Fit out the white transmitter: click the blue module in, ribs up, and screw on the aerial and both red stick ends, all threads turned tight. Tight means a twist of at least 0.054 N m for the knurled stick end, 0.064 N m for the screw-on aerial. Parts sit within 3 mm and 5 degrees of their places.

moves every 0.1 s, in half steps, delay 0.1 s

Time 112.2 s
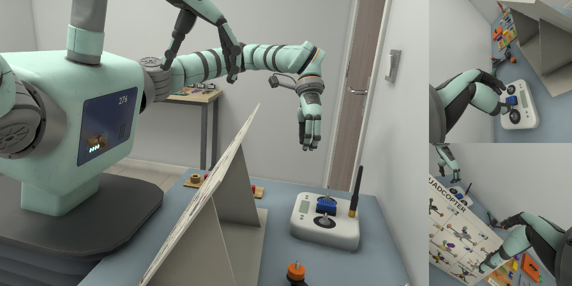C519 R493508368492600503596509472081t513490603i518589604m503590605e444472305 L553553425500600500494500600028t513481605i520441605m505441605e517511512

B443531502
B442531501
B444531501
B446530501
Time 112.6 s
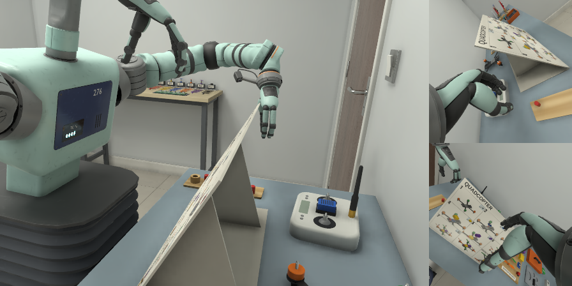C519 R470508391492600503596508473081t513490603i518589604m503590605e424472325 L529552449500600500493500600028t513481605i520441605m505441605e496511532

B450527501
B456524501
B463521501
B470516501
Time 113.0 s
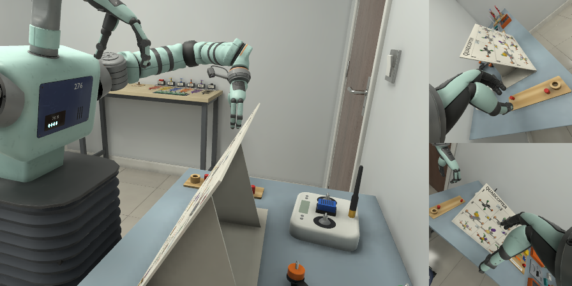C519 R457508405492600502596508473081t513490603i518589604m503590605e409472341 L516552463500600500493500600028t513481605i520441605m505441605e480512548

B479511501
B489506500
hold
hold
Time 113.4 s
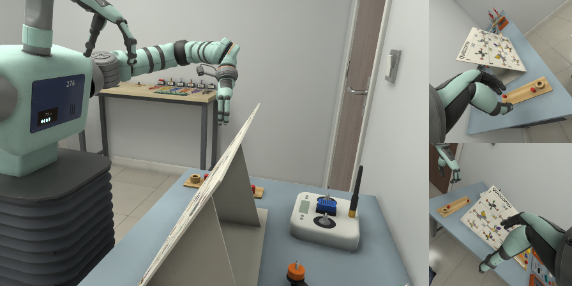C519 R452508410492600502596508473081t513490603i518589604m503590605e404472346 L511553468500600500493500600028t513481605i520441605m505441605e475512553

hold
hold
hold
hold
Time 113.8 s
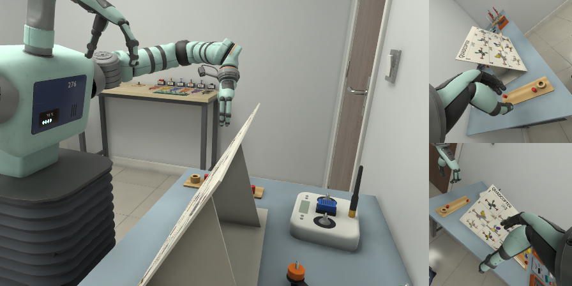C519 R452508409492600503596509473081t513490603i518589604m503590605e404472346 L511553467500600500493500600028t513481605i520441605m505441605e475511553

hold
hold
hold
hold
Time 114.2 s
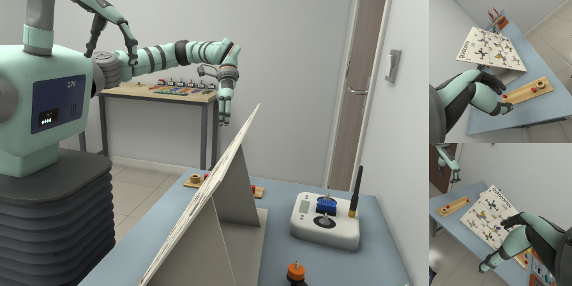C519 R452508409492600503596509473081t513490603i518589604m503590605e404472346 L511553467500600500493500600028t513481605i520441605m505441605e475511553

L491508491
L483524481
L476546464
L471564454
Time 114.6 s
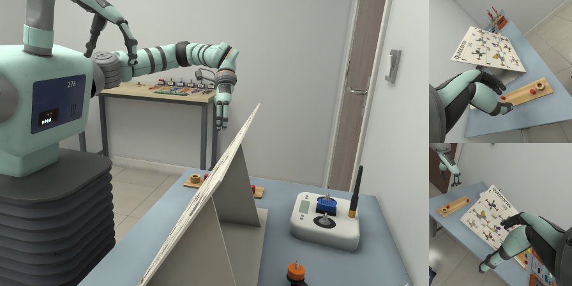C519 R452508409492600502596509473081t513490603i518589604m503590605e404472346 L508561461500600500493500600028t513481605i520441605m505441605e476514551

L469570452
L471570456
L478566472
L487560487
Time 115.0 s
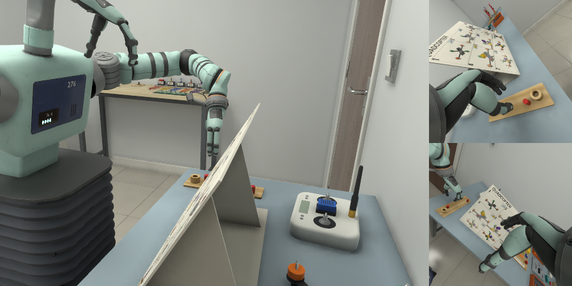C519 R452508409492600503596509473081t513490603i518589604m503590605e404472346 L503576454500600500493500600028t513481605i520441605m505441605e481521546

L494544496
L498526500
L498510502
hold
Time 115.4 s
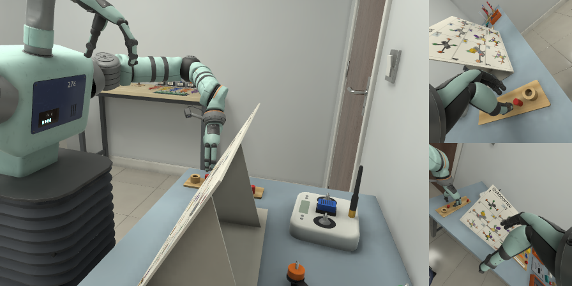C519 R452508409492600503596509473081t513490603i518589604m503590605e404472346 L503582453500600500493500600028t513481605i520441605m505441605e481525545

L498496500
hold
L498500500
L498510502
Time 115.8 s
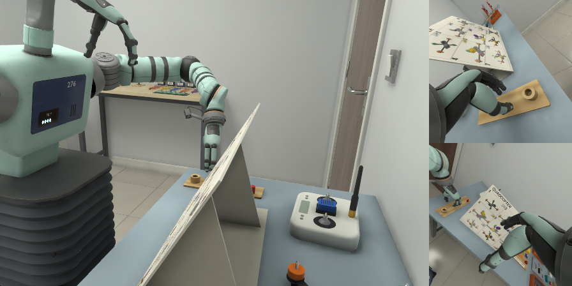C519 R452508409492600503596509473081t513490603i518589604m503590605e404472346 L503582453500600500493500600028t513481605i520441605m505441605e481525545

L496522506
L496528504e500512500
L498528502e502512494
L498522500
